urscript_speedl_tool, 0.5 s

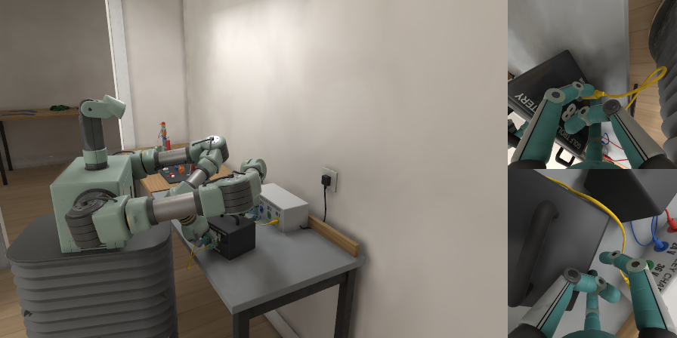R -32 585 1181, -15 93 35, 78 -10 61, 31, tips 0 28 102, 18 11 147, -18 11 146. L -153 640 1066, 36 86 35, -60 50 -62, 18, tips 0 -28 102, 11 1 142, -11 0 143. Base. Camera 685, 0 31 95, 100 -1 0

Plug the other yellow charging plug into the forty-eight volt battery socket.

speedl(in_tool([0.001, -0.001, 0.001, 0.00, 0.00, 0.00]), a=5) # right
rq_move(199) # right
set_thumb([0.000, 0.000, 0.000]) # right
set_index([0.000, 0.000, 0.000]) # right
set_middle([0.000, 0.000, 0.000]) # right
speedl(in_tool([-0.001, -0.005, 0.004, 0.00, -0.04, 0.01]), a=5) # left
rq_move(215) # left
set_thumb([0.000, 0.000, 0.000]) # left
set_index([0.000, 0.000, 0.000]) # left
set_middle([0.000, 0.000, 0.000]) # left
set_base([0.000, 0.000, 0.000])
